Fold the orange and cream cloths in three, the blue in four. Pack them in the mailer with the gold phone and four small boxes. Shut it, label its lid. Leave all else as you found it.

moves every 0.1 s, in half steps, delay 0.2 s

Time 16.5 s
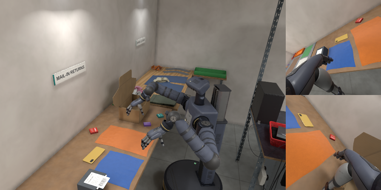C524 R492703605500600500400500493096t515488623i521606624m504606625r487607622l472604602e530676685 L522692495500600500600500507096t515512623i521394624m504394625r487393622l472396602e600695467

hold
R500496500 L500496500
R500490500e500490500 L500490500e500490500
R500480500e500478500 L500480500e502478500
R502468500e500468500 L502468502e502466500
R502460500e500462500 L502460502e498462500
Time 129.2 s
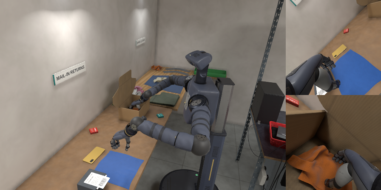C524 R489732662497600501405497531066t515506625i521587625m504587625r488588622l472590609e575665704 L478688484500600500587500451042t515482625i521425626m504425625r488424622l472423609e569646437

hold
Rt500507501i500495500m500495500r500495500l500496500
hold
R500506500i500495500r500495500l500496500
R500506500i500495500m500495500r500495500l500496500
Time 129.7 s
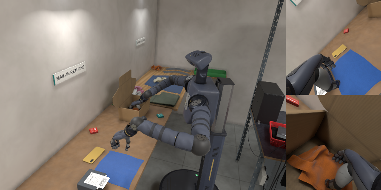C524 R489732662498600501405497531063t515507624i521585625m504586625r488585622l473587610e575665704 L478688484500600500587500451042t515482625i521425626m504425625r488424622l472423609e569646437

Ri500495500m500495500r500495500l500495500
Rt500499500i500495500m500495500r500495500
Ri500495500m500495500r500495500l500496500
Ri500495500m500495500r500495500l500496500
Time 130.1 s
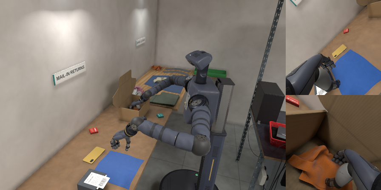C524 R489732662498600501405498531057t515509625i521580625m504581625r488580622l472582609e575665704 L478688484500600500587500451042t515482625i521425626m504425625r488424622l472423609e569646437

Ri500495500m500495500r500495500l500495500
Ri500495500m500495500r500495500l500496500
Ri500495500m500495500r500495500l500495500
Ri500495500m500495500r500495500l500495500
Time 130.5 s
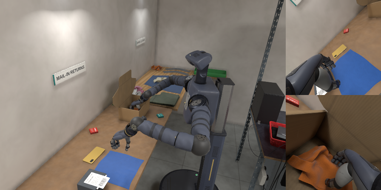C524 R489732662498600501405498531052t514508625i521574625m504575625r488573622l472576609e575665704 L478688484500600500587500451042t515482625i521425626m504425625r488424622l472423609e569646437

R502508500i500494500m500495500r500495500l500495500
Ri500494500m500495500r500495500l500495500
Ri500494500m500495500r500495500l500495500
Ri500494500m500495500r500495500l500495500
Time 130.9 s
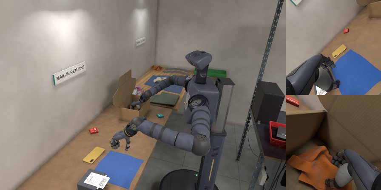C524 R489732662498600501405497531047t514507624i521569626m504570625r488567622l472570609e575665704 L478688484500600500587500451042t515482625i521425626m504425625r488424622l472423609e569646437

Ri500494500m500495500r500495500l500495500
R502506500i500493499m500495500r500495500l500494500
Ri500493499m500495500r500495500l500494500
Ri500493499m500496500r500495500l500494500
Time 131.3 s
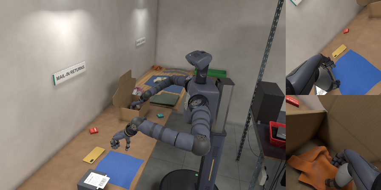C524 R488732662497600501405497531042t514507625i521564626m504565625r488562622l472565609e575665704 L478688484500600500587500451042t515482625i521425626m504425625r488424622l472423609e569646437

R502508500m500496500r500495500l501494500
Ri499495500m500496500r500495500l501494500
Ri499495500m500496500r500495500l500494500
Ri500495500m500496500r500495500l500494500
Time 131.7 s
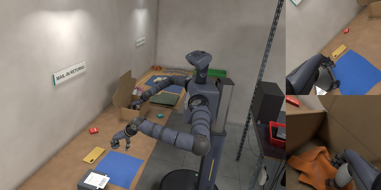C524 R489732662498600501405497531035t514508625i522557625m504559625r488556622l472558609e575665704 L478688484500600500587500451042t515482625i521425626m504425625r488424621l472423609e569646437

Ri500494500m500496501r500495500l500495500
Ri500494499m500496501r500495500
R504506500i500494499m500496500
Rm500495500
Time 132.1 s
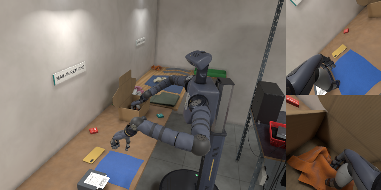C524 R488732662497600501405497531030t514508625i521551626m504554625r488549622l472550610e575665704 L478688484500600500587500451042t515482625i521425626m504425625r488424622l472423609e569646437

Rm500495500
R502508500t501505500m500498500
Rt501523498i499496498m500499499
Rt503536494i499491496m500497498
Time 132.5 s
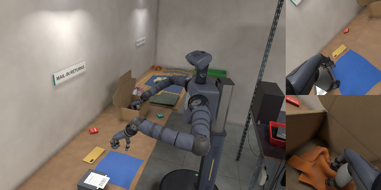C524 R489732662498600501405497531023t514508625i521545624m504548625r488547622l472549610e575665704 L478688484500600500587500451042t515482625i521425626m504425625r488424622l472423609e569646437

R500506502t504543489i498487493m500493496
Rt504533489m501492497
Rt503531489i497491495m501492497
R500506502i497489494
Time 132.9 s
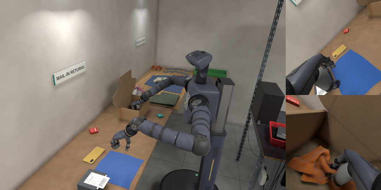C524 R489732662498600501405498530003t515526624i522542623m504546624r488547622l472549610e575665704 L478688484500600500587500451042t515482625i521425626m504425625r488424622l472423609e569646437

Rt503530489i498488493
Rt503531489i498487493
hold
hold
hold
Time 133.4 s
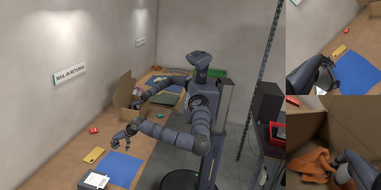C524 R489732662498600501405498530002t515528624i521544623m506546624r488547622l472549610e575665704 L478688484500600500587500451042t515482625i521425626m504425625r488424621l472423609e569646437

hold
R500498502
R500494502
R500490502
R500484500
R500476500
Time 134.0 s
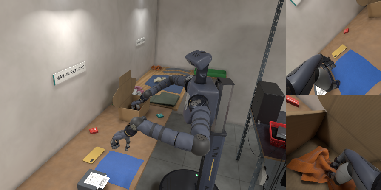C524 R489731662498600501405498530002t516528624i521545624m506546625r488547622l472549610e575665704 L477688484500600500587500451042t515482625i521425626m504425625r488424622l472423609e569646437

R500470500
R500468500
R500468500
R500468500
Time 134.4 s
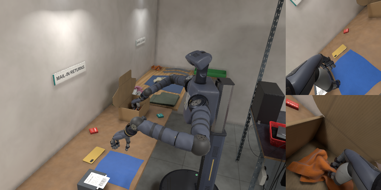C524 R489725662498600501405498531002t516528624i521545624m506546625r488547622l472549610e576662705 L477688484500600500587500451042t515482625i521425626m504425625r488424622l472423609e569646437

R500468500
R500468500
R500470500
R500482500
